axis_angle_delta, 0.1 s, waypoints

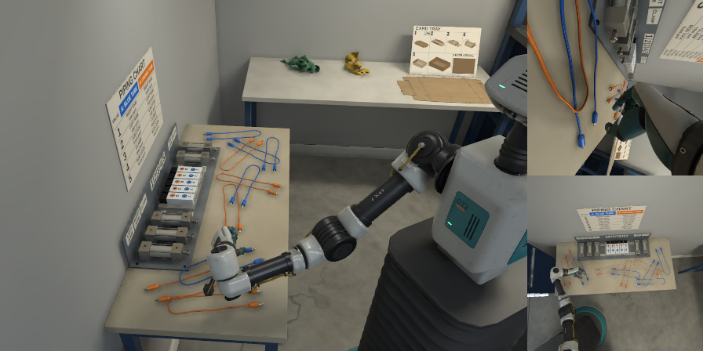R 453 -422 921, -74 -26 -61, 34 -94 -1, 16, tips 15 25 124, 15 68 125, 6 44 75, -10 40 66, -21 39 60. Base. Camera 770 372 1864, -36 -70 -61, -90 44 2

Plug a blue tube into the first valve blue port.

position: -1.1 -0.8 -1.7; rotation: -0.73 0.32 -0.60 0.9; gripper: 1.6; thumb: 0.0 0.0 0.0; index: 0.0 0.0 0.0; middle: 0.0 0.0 0.0; ring: 0.0 0.0 0.0; little: 0.0 0.0 0.0
base: 0.0 0.1 0.1
